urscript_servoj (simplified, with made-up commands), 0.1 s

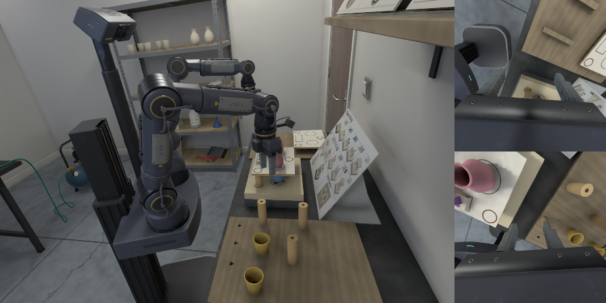R joints -17 17 -6 95 -19 74 3, 439 -195 195, 0 0 -100, 26 -97 0, 46. L joints -11 21 -12 77 -10 83 -91, 489 255 236, -1 -10 -99, 100 -4 0, 90. Torso joints 512. Base. Camera 249 -915 644, 7 89 -45, 98 -14 -12
right: servoj([-0.3017, 0.2885, -0.1028, 1.6578, -0.3283, 1.2829, 0.0470])
right: rq_move(149)
left: servoj([-0.1962, 0.3650, -0.2114, 1.3388, -0.1742, 1.4521, -1.5889])
left: rq_move(46)
set_torso([0.512])
set_base([0.000, 0.000, 0.0000])

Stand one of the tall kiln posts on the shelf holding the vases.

right: servoj([-0.2290, 0.2221, -0.1397, 1.8050, -0.3488, 1.1724, -0.0240])
right: rq_move(156)
set_base([0.000, 0.000, -0.0002])
